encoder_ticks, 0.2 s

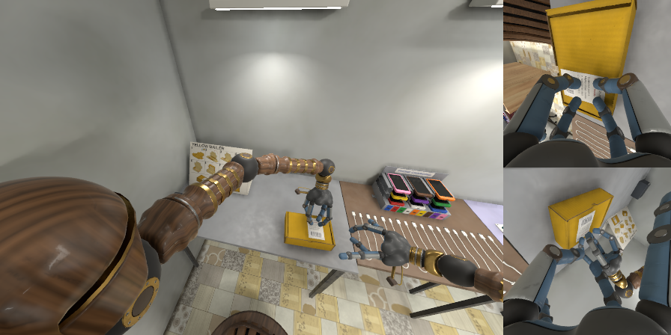R joints 69 92 -132 111 4 21 70, 601 -221 998, 30 81 -50, 38 38 84, 22, tips 0 -21 178, 144 0 160, 0 20 179, -146 0 157. L joints 7 72 -97 57 104 -87 -72, 662 -67 919, -45 -12 -89, 42 85 -33, 40, tips 0 29 178, 29 0 179, 0 -30 179, -31 0 179. Torso joints 448. Base. Head 25 42. Camera 112 32 1700, 67 32 -67, 42 -91 0
2832,3094,548,3308,2094,2288,2843,22,0,-21,178,144,0,160,0,20,179,-146,0,157,2132,2873,947,2692,3230,1060,1226,40,0,29,178,29,0,179,0,-30,179,-31,0,179,448,0,0,2048,2333,2527

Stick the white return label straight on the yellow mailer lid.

2854,3093,561,3243,2091,2372,2830,23,0,-21,178,147,0,157,0,21,179,-145,0,158,2130,2868,946,2685,3230,1061,1220,51,0,40,182,30,0,179,0,-30,179,-34,0,181,448,0,0,2048,2333,2527
